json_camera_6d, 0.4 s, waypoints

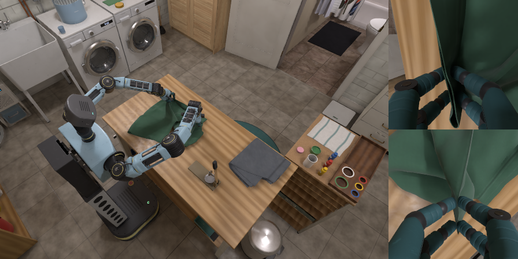R 19 -43 1507, 8 40 91, 9 -92 39, 0, tips 18 -3 131, 19 12 133, -19 12 131, -19 -3 131. L -175 -238 1740, 37 15 91, -59 80 11, 0, tips 20 3 132, 19 -12 132, -19 -7 132, -19 8 132. Base. Camera 1334, 1 -57 -82
{"right": {"position": [0.019, -0.043, 1.507], "rotation": [-0.992, -0.053, 0.110, 0.092, -0.917, 0.389], "gripper": 0.000, "thumb": [0.018, -0.003, 0.131], "index": [0.019, 0.012, 0.133], "middle": [-0.019, 0.012, 0.131], "ring": [-0.019, -0.003, 0.131]}, "left": {"position": [-0.175, -0.238, 1.740], "rotation": [0.718, 0.576, -0.391, -0.587, 0.803, 0.105], "gripper": 0.000, "thumb": [0.020, 0.003, 0.132], "index": [0.019, -0.012, 0.132], "middle": [-0.019, -0.007, 0.132], "ring": [-0.019, 0.008, 0.132]}, "base": [0.000, 0.000, 0.000]}

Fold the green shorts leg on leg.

{"right": {"position": [0.027, -0.037, 1.498], "rotation": [-0.992, -0.053, 0.110, 0.092, -0.916, 0.390], "gripper": 0.000, "thumb": [0.019, 0.023, 0.114], "index": [0.019, -0.027, 0.105], "middle": [-0.019, -0.023, 0.108], "ring": [-0.019, 0.030, 0.105]}, "left": {"position": [-0.175, -0.239, 1.740], "rotation": [0.718, 0.576, -0.391, -0.587, 0.803, 0.106], "gripper": 0.001, "thumb": [0.018, -0.023, 0.114], "index": [0.019, 0.027, 0.105], "middle": [-0.019, 0.030, 0.104], "ring": [-0.019, -0.028, 0.105]}, "base": [0.000, 0.000, 0.000]}
